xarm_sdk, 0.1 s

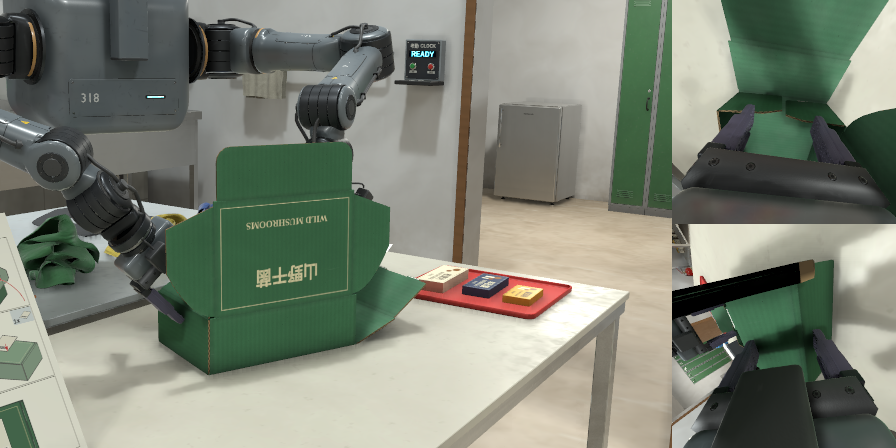R 489 -102 102, 7 69 -72, -7 -72 -69, 79. L 515 138 91, 0 0 -100, 99 -14 0, 79. Base. Camera 1584 -776 465, -74 65 -19, 65 76 3
right.set_servo_cartesian([489.3, -102.2, 101.9, -136.2, -0.1, -5.7])
right.set_gripper_position(716)
left.set_servo_cartesian([514.5, 137.9, 91.3, 179.9, 0.0, 81.7])
left.set_gripper_position(717)
base.move(0.0, 0.0, 0.0)

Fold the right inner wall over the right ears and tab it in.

right.set_servo_cartesian([488.8, -96.2, 97.8, -149.3, 0.0, -5.7])
right.set_gripper_position(688)
left.set_servo_cartesian([512.6, 138.8, 84.7, 180.0, 0.1, 81.7])
left.set_gripper_position(719)
base.move(0.0, 0.1, 0.0)
